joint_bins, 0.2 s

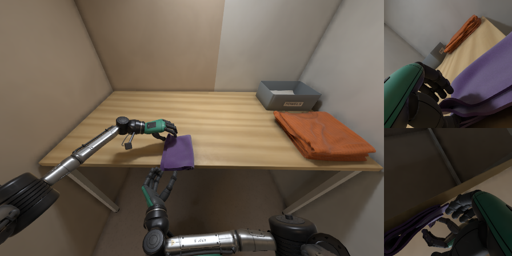R joints 37 10 -93 102 -47 -82 -30, 399 98 40, 94 -34 9, 34 80 -49, 66, tips 15 6 124, 21 87 125, 4 88 125, -12 87 122, -27 86 110. L joints 54 35 -50 63 125 -58 -94, 597 108 42, 23 -51 -83, -9 84 -54, 33, tips 15 -22 124, 21 -71 125, 4 -70 125, -12 -69 121, -28 -71 109. Torso joints 246. Base. Head 0 34. Camera 142 0 506, 75 0 -66, 0 -100 0

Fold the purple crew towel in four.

124 132 129 131 118 134 151 177 128 128 128 128 128 128 128 128 128 128 128 128 128 128 128 128 130 129 129 129 126 128 80 128 128 128 128 128 128 128 128 128 128 128 128 128 128 128 128 128 128 128 128 128
